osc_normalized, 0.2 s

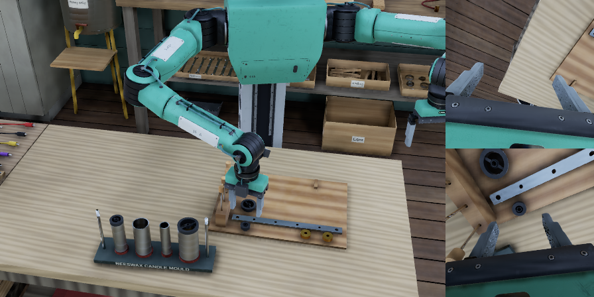R 662 -156 872, -1 0 -100, 49 87 0, 69. L 623 356 1048, 0 0 -100, 0 -100 0, 110. Camera 1808 -307 1923, -81 6 -59, 8 100 -1

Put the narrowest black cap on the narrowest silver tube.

[0.001, -0.003, -0.122, 0.000, 0.000, 0.000, -0.25, 0.000, 0.000, 0.000, 0.000, 0.000, 0.000, -1.00]
